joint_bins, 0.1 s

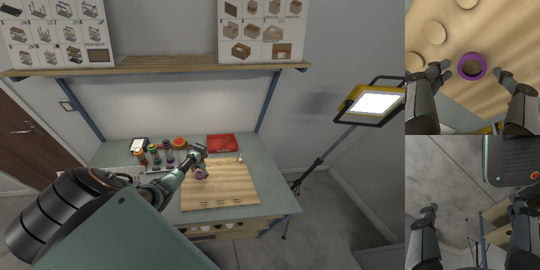R joints -25 3 45 1 -12 -87, 74 -278 641, 14 -4 -99, 5 100 -4, 126, tips 0 -75 146, 12 74 147, -12 74 147. L joints 17 12 66 11 -84 80, 501 340 896, 0 0 -100, -8 -100 0, 77, tips 0 47 146, 12 -47 147, -12 -47 147. Torso joints 933. Base. Head 35 43. Camera 119 48 1699, 60 42 -69, 57 -82 0

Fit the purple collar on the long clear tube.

128 128 128 128 128 128 255 128 128 128 128 128 128 128 128 128 129 128 125 128 131 127 128 128 127 128 128 131 128 128 131 128 128 128 128 128 128 128
